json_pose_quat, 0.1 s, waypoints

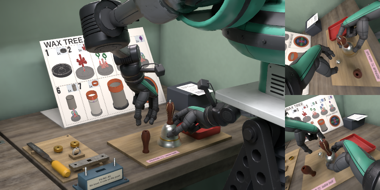R 452 -43 51, 46 65 -61, 82 -57 1, 42, tips 16 18 124, 25 74 125, 8 77 125, -10 43 56, -22 42 51. L 515 12 73, -6 19 -98, -37 91 20, 38, tips 15 -21 124, 23 -76 126, 6 -72 125, -10 -40 62, -22 -40 56. Base. Camera -596 724 602, 80 -51 -32, -54 -84 0
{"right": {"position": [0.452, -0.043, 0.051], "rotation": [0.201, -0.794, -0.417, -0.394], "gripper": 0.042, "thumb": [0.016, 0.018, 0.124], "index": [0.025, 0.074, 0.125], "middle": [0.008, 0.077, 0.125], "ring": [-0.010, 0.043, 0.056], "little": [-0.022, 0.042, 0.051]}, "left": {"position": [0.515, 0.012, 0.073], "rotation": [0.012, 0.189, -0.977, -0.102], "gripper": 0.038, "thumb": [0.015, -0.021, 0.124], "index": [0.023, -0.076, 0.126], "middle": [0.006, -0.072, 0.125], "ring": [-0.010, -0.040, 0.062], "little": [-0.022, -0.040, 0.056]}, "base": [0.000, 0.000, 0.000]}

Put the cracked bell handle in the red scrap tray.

{"right": {"position": [0.451, -0.044, 0.045], "rotation": [0.201, -0.797, -0.417, -0.389], "gripper": 0.026, "thumb": [0.013, 0.035, 0.121], "index": [0.023, 0.066, 0.124], "middle": [0.007, 0.068, 0.124], "ring": [-0.011, 0.043, 0.056], "little": [-0.021, 0.041, 0.051]}, "left": {"position": [0.512, 0.009, 0.124], "rotation": [0.009, 0.222, -0.973, -0.062], "gripper": 0.037, "index": [0.023, -0.074, 0.126], "middle": [0.006, -0.073, 0.125], "ring": [-0.010, -0.040, 0.065], "little": [-0.021, -0.040, 0.057]}}
